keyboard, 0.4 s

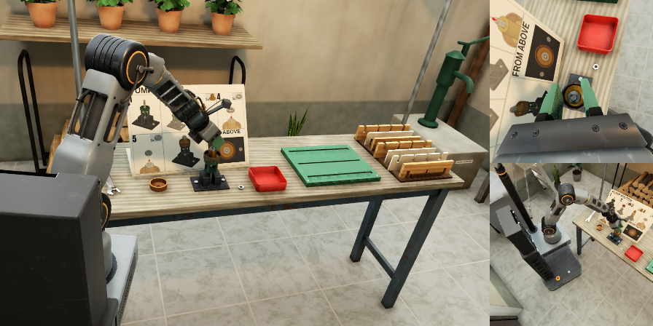R -19 612 1116, 50 76 41, 62 1 -78, 32. Base. Camera 778, 7 52 85, 99 -12 0

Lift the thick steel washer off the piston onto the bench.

> f6 s1 x14
